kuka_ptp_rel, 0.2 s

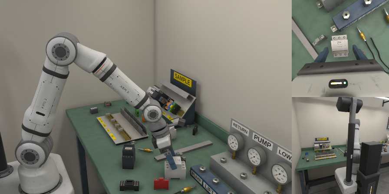R joints 23 16 118 -3 24 7, 535 -211 954, 32 -16 -93, -46 -89 0, 80. Torso joints 452. Base. Camera 24 -1026 1595, 41 84 -37, 90 -44 -1

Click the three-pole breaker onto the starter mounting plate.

PTP_REL {A1 0.03, A2 2.83, A3 -0.30, A4 -0.36, A5 -2.53, A6 0.36}
